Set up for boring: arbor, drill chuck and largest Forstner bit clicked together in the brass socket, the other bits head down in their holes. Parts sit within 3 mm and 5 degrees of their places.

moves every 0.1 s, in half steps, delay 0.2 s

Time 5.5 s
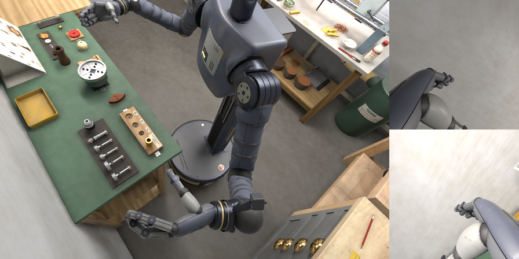C562 R431633431512488401401488489096t515488623i521606624m504606625r487607622l472604602e515686502 L494612271421496561559523578096t515512623i521394624m504394625r487393622l472396602e568687301

L500502496 B500500547
B501500557
B500500565
R504498500 L505498502 B500500572
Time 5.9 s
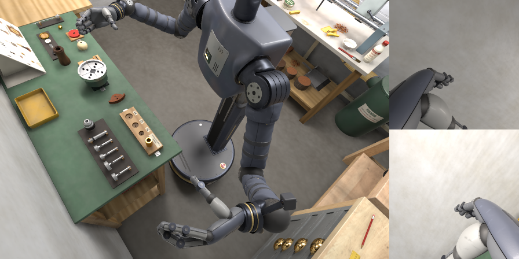C562 R431632417523488403403488479096t515488623i521606624m504606625r487607622l472604602e507686498 L511612265415496552550523584096t515512623i521394624m504394625r487393622l472396602e578687302

B500500576
B500500576
B500500574
R497502499 B500500571
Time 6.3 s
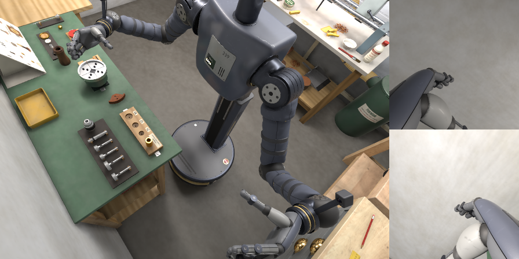C562 R432632388543488410410488459096t515488623i521606624m504606625r487607622l472604602e490686484 L544611257405496532531523592096t515512623i521394624m504394625r487393622l472396602e599687307

B500500564
B500500555
B500500543
B500500531
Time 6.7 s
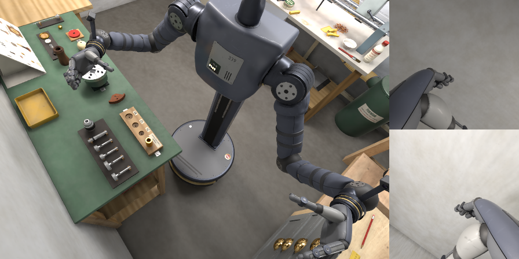C562 R439632362560488421420488441096t515488623i521606624m504606625r487607622l472604602e475686467 L574612256401496513512523597096t515512623i521394624m504394625r487393622l472396602e620687317

R496500502 L496500500 B500500517
R497500504
R497500504 L496500500
hold
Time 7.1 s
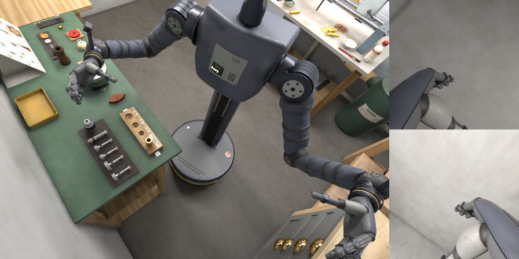C562 R443632352566488426425488435096t515488623i521606624m504606625r487607622l472604602e470686457 L586612257400496505504523597096t515512623i521394624m504394625r487393622l472396602e628687323

hold
hold
hold
Ri499500500m500495500r500499500
Ri497500500m500471496r500482501l500495503
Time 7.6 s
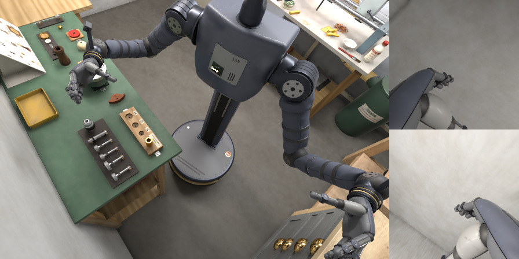C562 R443632353566488426425488435096t515488623i521606624m504606625r487607622l472604602e470686458 L585612257400496505504523597096t515512623i521394624m504394625r487393622l472396602e628687323

Ri495500500m501446477r501452490l503467506
Ri495500500m502447460r502437461l507440489
Rm502468455r502456449l507442460
Rr501482461l502470454
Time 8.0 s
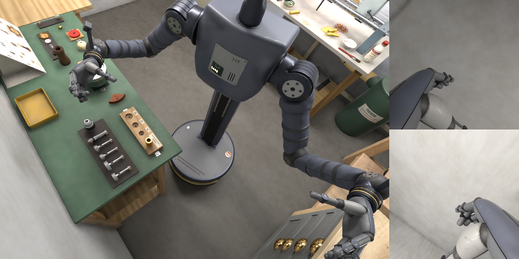C562 R443632353566488426425488435081t515488623i517605624m505563613r488572618l474583609e470686458 L585612257400496505504523597096t515512623i521394624m504394625r487393622l472396602e628687323

Rm500499489r501498480l500494469
Rm500500496l501501489
Rr500500495l501500496
Rr500500498
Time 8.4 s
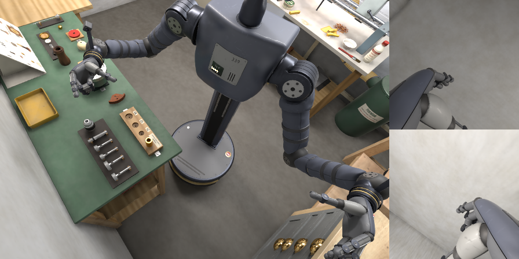C562 R443632353566488426425488435072t515488623i515605624m506544576r490540571l478539564e470686458 L585612257400496505504523597096t515512623i521394624m504394625r487393622l472396602e628687323

hold
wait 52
R495504496503498492500t500506502i500488502
R493508490504496482500t500512502i500483502
R488514486508494473500t500511501i500484501
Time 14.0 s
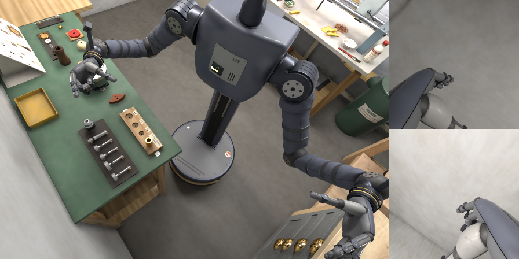C562 R443632352566488426425488435072t515488623i515605624m506544574r490540566l479539560e470686458 L585612257400496505504523597096t515512623i521394624m504394625r487393622l472396602e628687323

R486518482510492468500t500511500i500489500
R485520481510490463500t500509500i500489500
R485520481512492462500t500510500i500489500
R484520479513492464500t500511500i500489500
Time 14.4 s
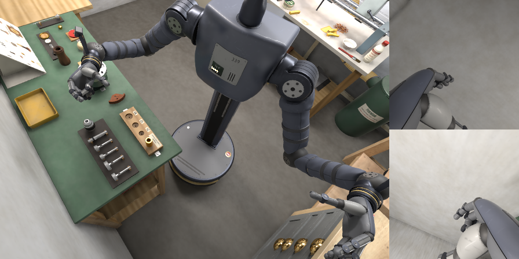C562 R440635349566478428428508431048t515502625i515586626m506544574r490540566l479539560e467684458 L585612257400496505504523597096t515512623i521394624m504394625r487393622l472396602e628687323

R484520479513492464500t500509500i500488500
R485522481513494464500t500509500i500492500
R485522481515494463500t500509500i500494500
R487522480515494465500t500510500i500496500
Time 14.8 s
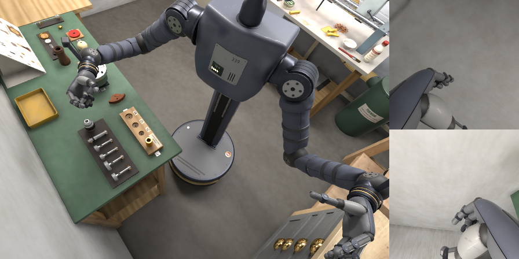C562 R437639345564468430437530429031t515513625i515573626m506544574r490540566l479539560e463681458 L585612257400496505504523597096t515512623i521394624m504394625r487393622l472396602e628687323

R486524478515494465500t500504500i500498500
R486524478515494463500t501513497i502484496m500500499r500500498l500500499
R487524480515496465500t500504500i500499500m500500501r500500499l500501500
R487526480515496465500t501511497i501491497m500499500l500500499
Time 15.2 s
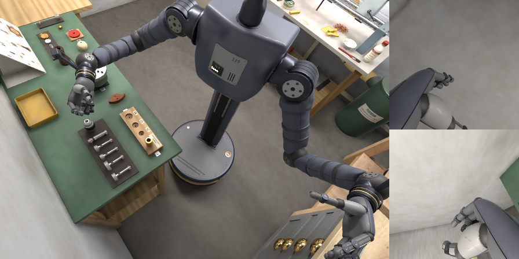C562 R433644340556458428453555431018t515523625i515567626m506544574r490540566l479539560e458678457 L585612257400496505504523597096t515512623i521394624m504394625r487393622l472396602e628687323

R487526480515496465500t499499501i498507502m500500501r500500501l500500501
R489528479517498464500i499505501
R489528479518498466500
R490528481518498466500
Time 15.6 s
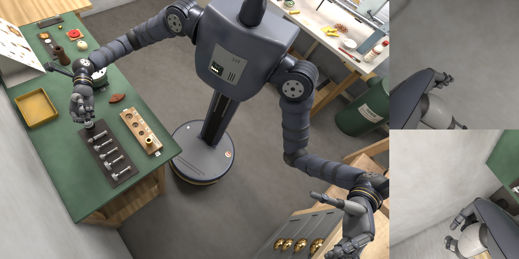C562 R430649336546453425472573437007t516531624i516561625m506544574r490540566l478539559e454675456 L585612257400496505504523597096t515512623i521394624m504394625r487393622l472396602e628687323

R490528481518498466500
R490528481518500466500
R491530482518500466500
R491530482519500467500
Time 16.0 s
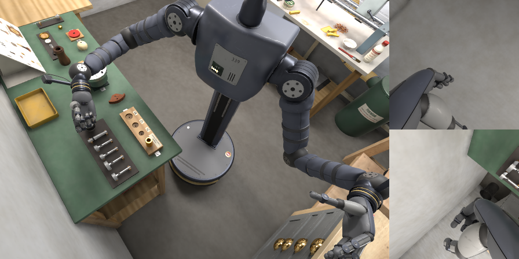C562 R428655331535453419494585448012t515528624i515565625m506544575r490540566l478539560e450671454 L585612257400496505504523597096t515512623i521394624m504394625r487393622l472396602e628687323

R491532482521500467500
R492532484521502467500
R493532486521502467500
R493530486521502467500
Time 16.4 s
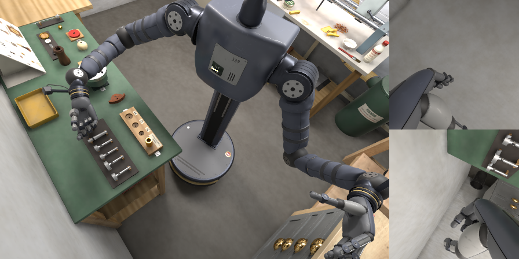C562 R425662327523458413516590460012t515528624i515565625m506544575r490540566l478539560e446668451 L585612257400496505504523597096t515512623i521394624m504394625r487393622l472396602e628687323

R494530485522504468500
R495532487522504468500
R494534489522504468500
R494534489524504467500
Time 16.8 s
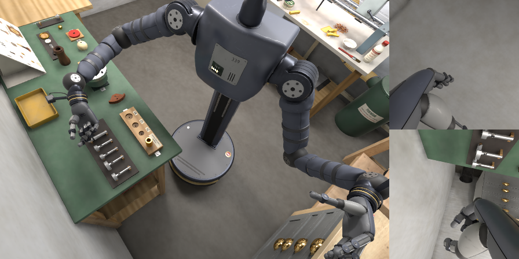C562 R423669323512467406537589474012t515528624i515565625m506544575r490540566l478539560e443666448 L585612257400496505504523597096t515512623i521394624m504394625r487393622l472396602e628687323

R495532491524506469500
R496532493524506469500
R496534493525508471500
R496532493524508472500
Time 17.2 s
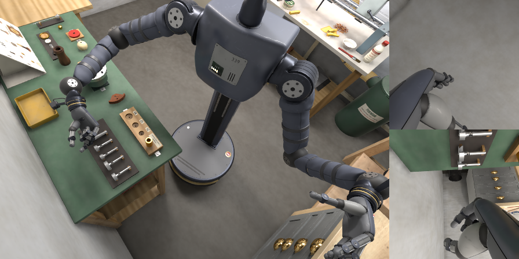C562 R422676321503480402555582485012t515528624i515565625m506544575r490540566l478539560e441664444 L585612257400496505504523597096t515512623i521394624m504394625r487393622l472396602e628687323

R495532496524508472500
R498532496525508471500
R497530499525510471500
R498530501526510473500
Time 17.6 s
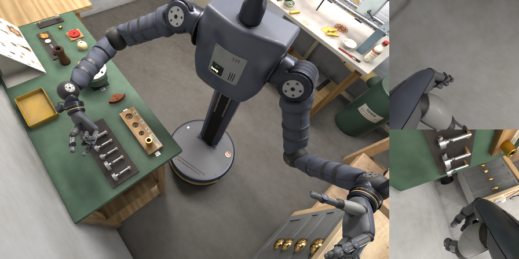C562 R421684320495498400571570495012t515528625i515565625m506544575r490540566l478539560e439662441 L585612257400496505504523597096t515512623i521394624m504394625r487393622l472396602e628687323

R498530501526512473500
R497530504527512474500
R497528504527512474500
R498526505527512474500
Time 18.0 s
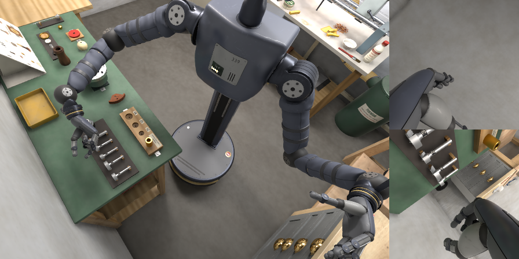C562 R420692320489522403585552502012t515528625i515565625m506544575r490540566l478539560e437661437 L585612257400496505504523597096t515512623i521394624m504394625r487393622l472396602e628687323

R499526507527514474500
R497526508528514476500
R497526508526516477500
R498524510526516477500
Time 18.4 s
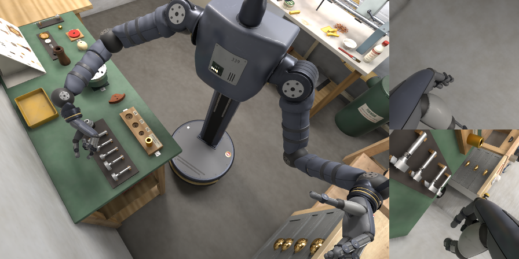C562 R419699322486543411594535502012t515528624i515565625m506544575r490540566l478539560e436659433 L585612257400496505504523597096t515512623i521394624m504394625r487393622l472396602e628687323

R498522513529516478500
R498520514529516478500
R498518513528518481500
R498518514528518481500
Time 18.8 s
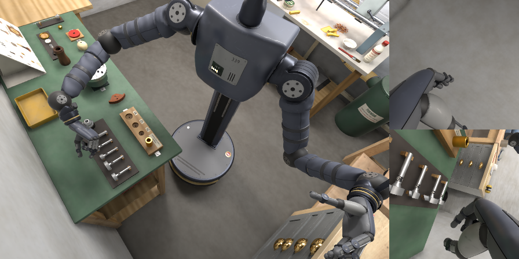C562 R419704324485561422598521497012t515528625i515565625m506544575r490540566l478539560e435658430 L585612257400496505504523597096t515512623i521394624m504394625r487393622l472396602e628687323

R497518515528518481500
R498516517528518481500
R498514517529520482500
R496512518529520482500
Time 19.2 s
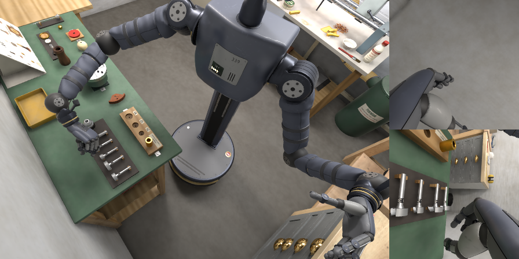C562 R418710328486579441599506485012t515528624i515565625m506544575r490540566l478539560e434657427 L585612257400496505504523597096t515512623i521394624m504394625r487393622l472396602e628687323

R496510518529520482500
R496510518530520484500
R497508520529522487500
R497508520529522487500
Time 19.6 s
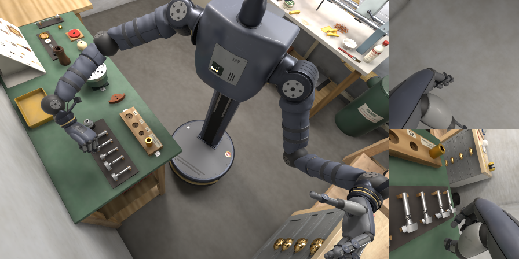C562 R418713333490592461596498471012t515528624i515565625m506544575r490540566l478539560e433655424 L585612257400496505504523597096t515512623i521394624m504394625r487393622l472396602e628687323

R497506520529522487500
R497504520529522487500
R495502521529524487500
R495502521530524489500
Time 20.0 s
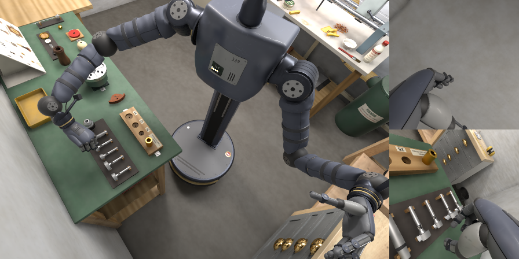C562 R417715338495599484590497456012t515528624i515565625m506544575r490540566l478539560e432653421 L585612257400496505504523597096t515512623i521394624m504394625r487393622l472396602e628687323

R495500521528524490500
R495498521528524490500
R495498521529524491500
R494496519529524491500
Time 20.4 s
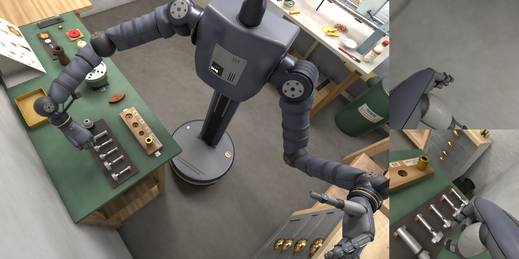C562 R416715343503600505580501440012t515528624i515565625m506544575r490540566l478539560e432652419 L585612257400496505504523597096t515512623i521394624m504394625r487393622l472396602e628687323

R494494519528524492500
R496496518526524493500
R497494515522520495500
R498496513516514496500
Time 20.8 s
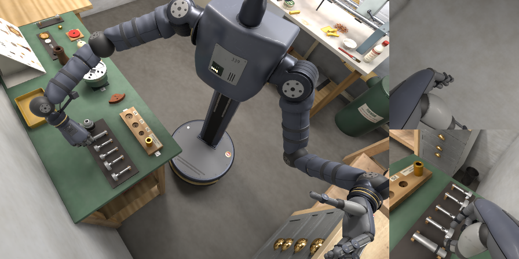C562 R415714348511596525568510428012t515528624i515565625m506544575r490540566l478539560e431650416 L585612257400496505504523597096t515512623i521394624m504394625r487393622l472396602e628687323

R497496506511510499500
R497498504506504499500
hold
R500500500500500500500
